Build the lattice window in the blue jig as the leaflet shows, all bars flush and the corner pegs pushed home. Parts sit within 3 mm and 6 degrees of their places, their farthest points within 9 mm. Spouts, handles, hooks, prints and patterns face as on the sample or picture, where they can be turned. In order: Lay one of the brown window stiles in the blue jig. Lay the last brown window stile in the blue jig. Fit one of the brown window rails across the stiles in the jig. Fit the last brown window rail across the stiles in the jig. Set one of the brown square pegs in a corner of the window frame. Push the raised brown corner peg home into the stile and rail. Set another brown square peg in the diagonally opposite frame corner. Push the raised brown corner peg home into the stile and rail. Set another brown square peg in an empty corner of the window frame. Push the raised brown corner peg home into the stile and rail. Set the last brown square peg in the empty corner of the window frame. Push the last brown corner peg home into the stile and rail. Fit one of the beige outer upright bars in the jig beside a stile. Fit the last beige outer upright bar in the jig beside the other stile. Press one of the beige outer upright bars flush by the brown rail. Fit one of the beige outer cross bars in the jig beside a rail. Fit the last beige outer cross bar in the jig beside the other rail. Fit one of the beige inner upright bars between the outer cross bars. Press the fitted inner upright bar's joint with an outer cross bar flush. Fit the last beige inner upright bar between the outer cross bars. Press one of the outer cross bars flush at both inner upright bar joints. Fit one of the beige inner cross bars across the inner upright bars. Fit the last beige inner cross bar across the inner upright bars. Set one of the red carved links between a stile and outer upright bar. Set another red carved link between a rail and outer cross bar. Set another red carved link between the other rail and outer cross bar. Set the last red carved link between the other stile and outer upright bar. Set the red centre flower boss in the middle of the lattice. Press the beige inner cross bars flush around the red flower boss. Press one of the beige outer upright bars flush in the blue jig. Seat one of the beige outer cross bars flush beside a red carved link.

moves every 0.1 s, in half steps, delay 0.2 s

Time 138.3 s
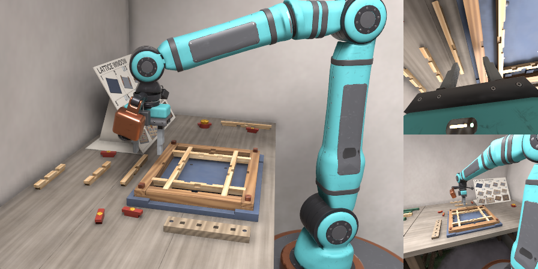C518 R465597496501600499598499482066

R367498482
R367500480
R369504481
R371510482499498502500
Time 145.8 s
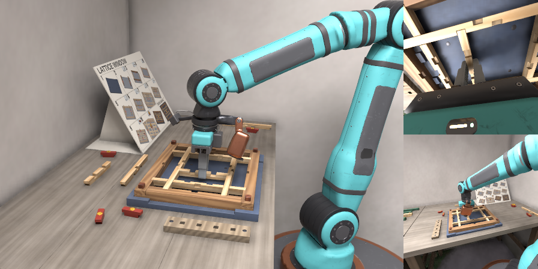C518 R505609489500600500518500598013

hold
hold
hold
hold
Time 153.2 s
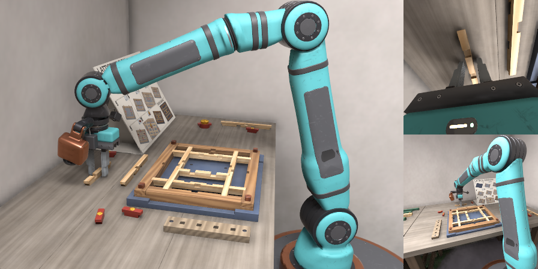C518 R434615498500600500598500479028

R502498501500500500472
hold
hold
hold
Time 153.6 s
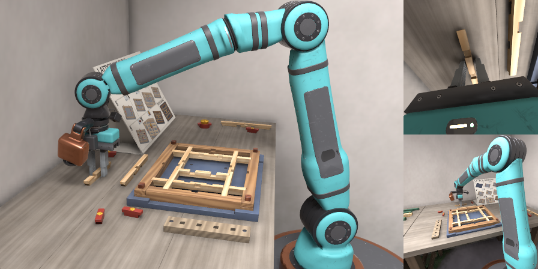C518 R434615498500600500598500479014

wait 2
R502472501
R505444503500502500500
R525414503500514500500
R551406505500530500500
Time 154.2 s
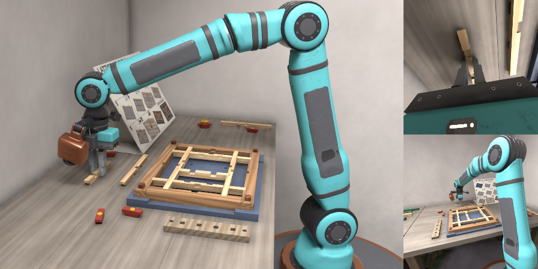C518 R434613498500600500598500478013

R586422506500550500500
R612444508500566500500
R629470509500576500500
R635484510500580500500
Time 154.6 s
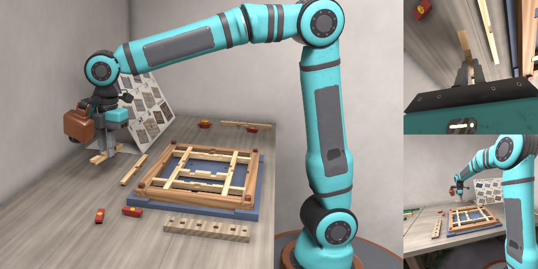C518 R443599498500600500592500461013

R637492511500580500500
R637496511500580500500
R637496511500582500500
R637498511500582500500
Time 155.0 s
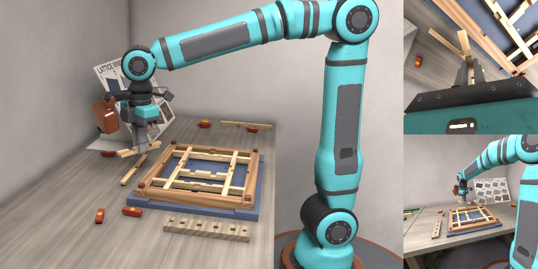C518 R465597500500600500565500424013

R637500511500582500500
R637502511500580500500
R633508509501578498500
R623516509501572498500
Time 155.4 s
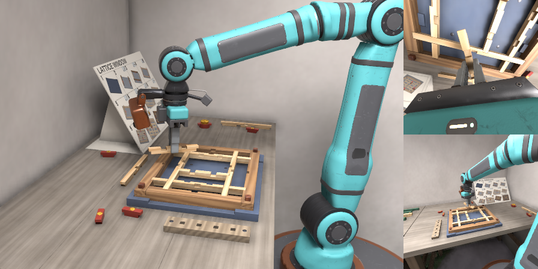C518 R488597502499600500523500403013

R589530505501552498500
R552540503500530500500
R521536502500512500500
hold
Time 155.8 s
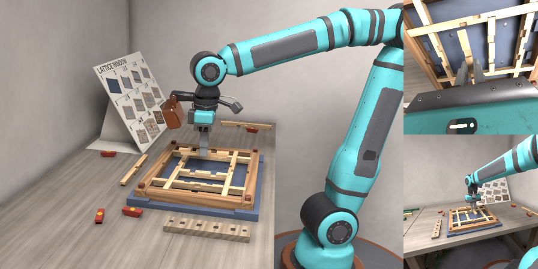C518 R505599503500600500487500401013

hold
hold
hold
R500500500
R500504500
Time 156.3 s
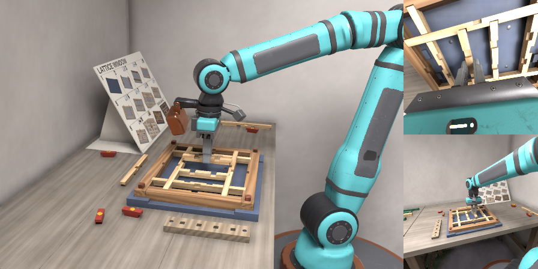C518 R508604503500600500482500402013

R500506500
R503510499
R503510499
R503512499
R502512501
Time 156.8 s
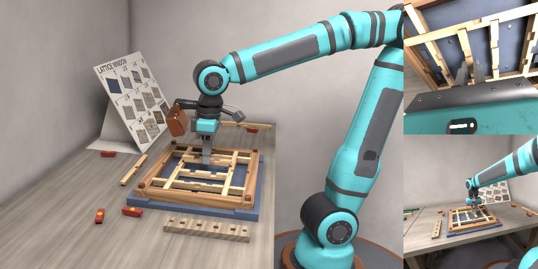C518 R508605503500600500482500402013

R502514501
R502514501
R500512500
R500512500
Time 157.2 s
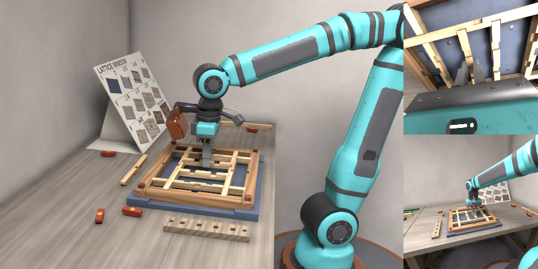C518 R508607503500600500482500402013

R500512500
R502510501
hold
R502510501500500500500
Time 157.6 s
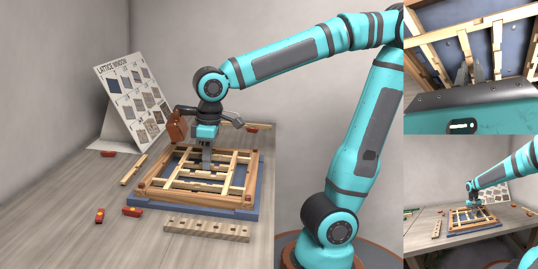C518 R508609503500600500482500402013

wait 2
R502504501500500500510
R502500501
R500496500
R503492499
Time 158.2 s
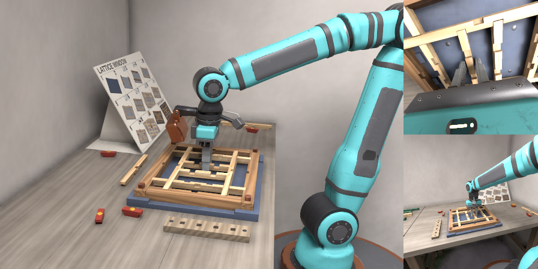C518 R508610503500600500482500402023

R503494499
hold
hold
hold
hold
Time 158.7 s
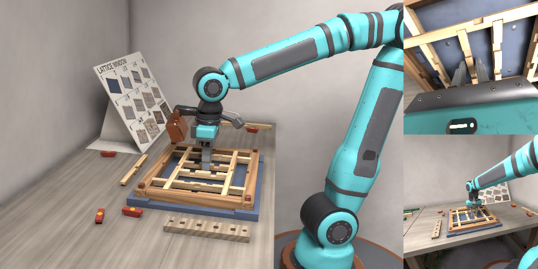C518 R508609503500600500482500402023

hold
R502474501500506500500
R502454501500514500500
R502448501500536500500
R503462499500556500500
R501480498500572500500
R501490498500580500500
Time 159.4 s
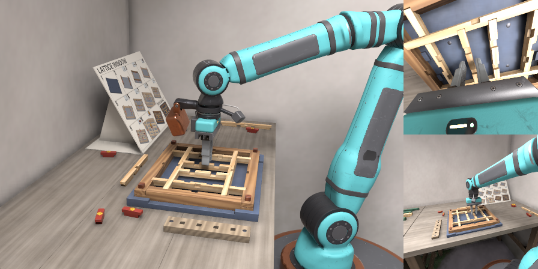C518 R508605503500600500478500403023

R500494500500582500500
R502498501500582500537
R502498501500582500500
R503498499500582500500
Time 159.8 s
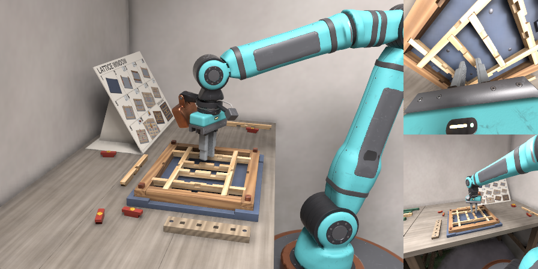C518 R508602503500600500441500419023

R503498499500582500500
R502498501500582500500
R502498501500580500500
R502498501500578500500
